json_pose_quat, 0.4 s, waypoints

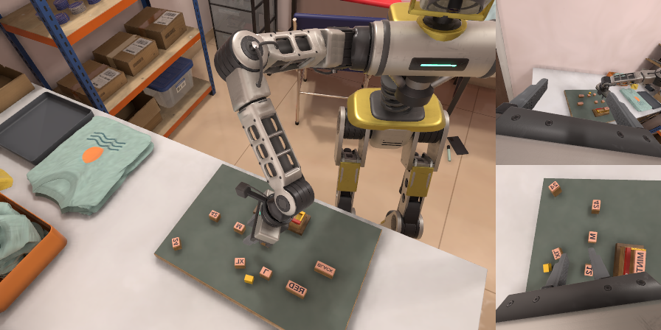R 442 -400 102, -3 -48 -87, -100 5 1, 38. L 373 109 440, 66 -71 -24, -71 -70 13, 110. Base. Camera 801 -290 831, -60 -16 -78, -15 99 -8
{"right": {"position": [0.442, -0.400, 0.102], "rotation": [0.184, 0.667, -0.702, 0.170], "gripper": 0.038}, "left": {"position": [0.373, 0.109, 0.440], "rotation": [0.284, 0.740, -0.267, 0.547], "gripper": 0.110}, "base": [0.000, 0.000, 0.000]}

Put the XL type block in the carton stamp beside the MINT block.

{"right": {"position": [0.496, -0.421, 0.077], "rotation": [0.190, 0.716, -0.637, 0.212]}}
